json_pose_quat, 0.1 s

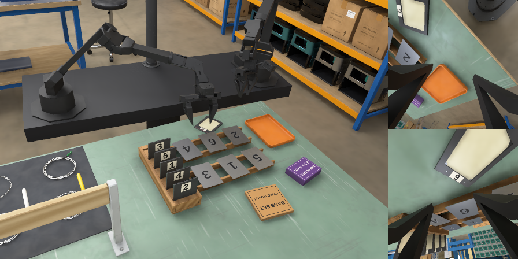R 406 7 53, 51 -6 -86, 12 99 0, 66. L 334 224 96, 32 -12 -94, -51 81 -28, 66. Camera 1298 -453 785, -71 35 -61, 38 92 8
{"right": {"position": [0.406, 0.007, 0.053], "rotation": [0.266, 0.056, 0.962, -0.016], "gripper": 0.066}, "left": {"position": [0.334, 0.224, 0.096], "rotation": [0.137, -0.288, 0.942, -0.107], "gripper": 0.066}}

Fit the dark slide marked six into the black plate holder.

{"right": {"position": [0.410, 0.011, 0.050], "rotation": [0.270, 0.053, 0.961, -0.017]}, "left": {"rotation": [0.138, -0.287, 0.942, -0.108]}}
